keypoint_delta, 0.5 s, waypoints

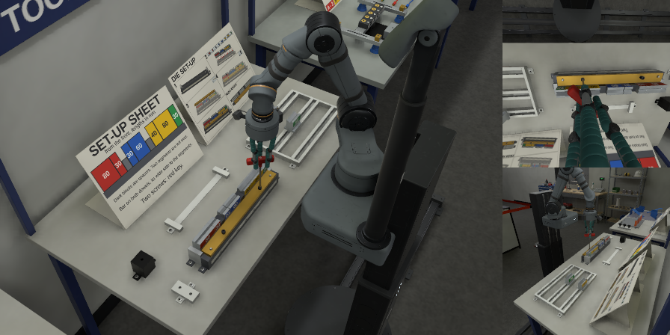R 36 1249 1186, 0 100 0, 17 0 -98, 27. Base. Camera 2295, 0 73 68, 100 0 0

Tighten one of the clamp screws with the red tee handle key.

R503494504475500468527501532
